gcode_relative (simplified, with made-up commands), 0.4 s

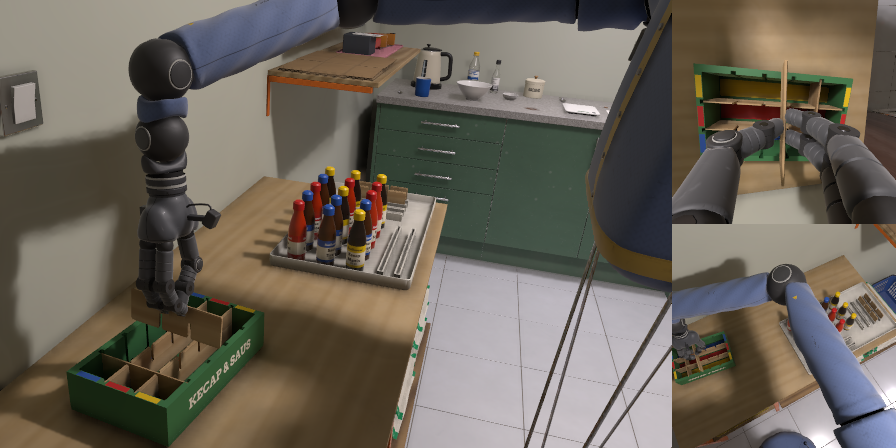R 762 153 156, -11 10 -99, 5 99 9, 0, tips 0 -10 176, 15 9 178, -15 10 177. Base. Camera 288 879 663, 26 -88 -39, -95 -31 7

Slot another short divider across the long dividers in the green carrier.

G91 G1 X10.4 Y18.8 Z-4.6 A-1.2 B3.9 C-1.1 S0.0
M100 (base) -0.1 -0.1 -0.1
